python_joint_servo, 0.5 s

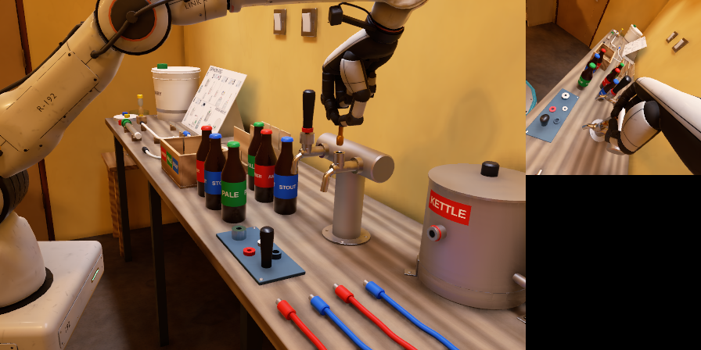R joints -5 39 48 -6 123 -139, 662 180 273, 0 0 -100, -27 96 0, 0, tips 24 54 154, 27 78 157, 9 64 89, -14 61 79, -31 60 72. Torso joints 412. Base. Camera 449 -704 467, 7 95 -31, 100 -6 1
arm.servo_j([-0.087, 0.677, 0.838, -0.102, 2.144, -2.432])
arm.gripper.move(0.000)
arm.move_thumb(0.024, 0.054, 0.154)
arm.move_index(0.027, 0.078, 0.157)
arm.move_middle(0.009, 0.064, 0.089)
arm.move_ring(-0.014, 0.061, 0.079)
arm.move_little(-0.031, 0.060, 0.072)
torso.move(0.412)
base.move(0.000, 0.000, 0.000)

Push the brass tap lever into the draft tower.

arm.servo_j([-0.084, 0.665, 0.891, -0.076, 2.093, -2.431])
arm.move_thumb(0.028, 0.079, 0.140)
arm.move_index(0.032, 0.054, 0.140)
arm.move_little(-0.030, 0.059, 0.073)
